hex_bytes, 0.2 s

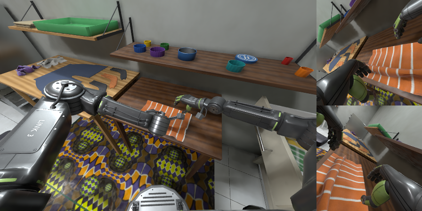R 134 480 456, -30 91 28, -65 -41 63, 52, tips 15 14 124, 21 80 126, 4 80 126, -13 80 122, -28 83 109. L -29 480 340, -5 99 14, 34 15 -93, 52, tips 15 -13 124, 21 -80 126, 4 -80 125, -12 -81 121, -28 -83 109. Base. Head -2 45. Camera 1338, 0 71 71, 100 0 0

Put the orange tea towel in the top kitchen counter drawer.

7FD7FC7FF8008008007548008008008008008008008008008008008008008008008058027FF80080080075A80080080080080080080080080080080080080080080076E55B982800800
